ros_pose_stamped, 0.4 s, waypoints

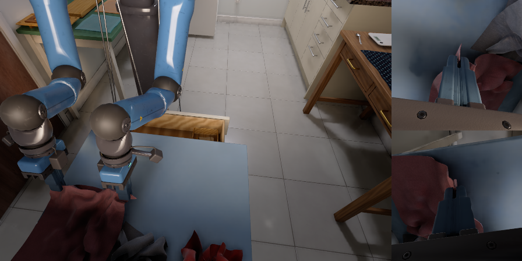R 601 -44 192, 26 0 -96, -96 -1 -26, 2. L 602 143 193, 26 0 -96, 96 1 26, 2. Base. Camera 812 340 727, -65 -5 -76, -12 99 3
right_pose: {position: {x: 0.6013, y: -0.0437, z: 0.1925}, orientation: {x: -0.704, y: 0.697, z: -0.094, w: 0.093}}
right_gripper: {position: 0.0022}
left_pose: {position: {x: 0.6019, y: 0.1433, z: 0.1928}, orientation: {x: 0.698, y: 0.704, z: 0.095, w: 0.094}}
left_gripper: {position: 0.0021}
base: {forward: 0.0000, left: 0.0000, turn_left: 0.000}

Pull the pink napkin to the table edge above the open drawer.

right_pose: {position: {x: 0.6131, y: -0.0462, z: 0.2847}, orientation: {x: -0.678, y: 0.672, z: -0.210, w: 0.210}}
right_gripper: {position: 0.0031}
left_pose: {position: {x: 0.6126, y: 0.1450, z: 0.2853}, orientation: {x: 0.671, y: 0.677, z: 0.213, w: 0.214}}
left_gripper: {position: 0.0028}
base: {forward: 0.0001, left: 0.0001, turn_left: 0.000}
